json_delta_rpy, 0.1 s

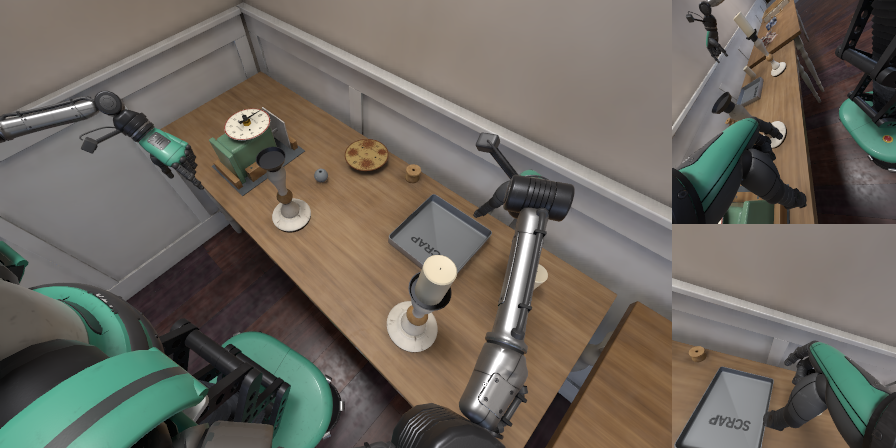R 633 -431 272, 15 30 -94, 90 -44 0, 53, tips 15 0 125, 15 93 126, 6 43 74, -10 40 66, -21 39 59. L 403 281 204, -1 1 -100, -10 100 1, 60, tips 15 5 124, 15 -98 125, 7 -43 74, -10 -40 66, -21 -39 59. Base. Camera 174 -375 794, 42 33 -84, 51 -86 -8

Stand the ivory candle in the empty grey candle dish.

{"right": {"position": {"x": -7.4, "y": -21.9, "z": -9.9}, "rotation": {"roll": 0.8, "pitch": -0.7, "yaw": -2.9}}}
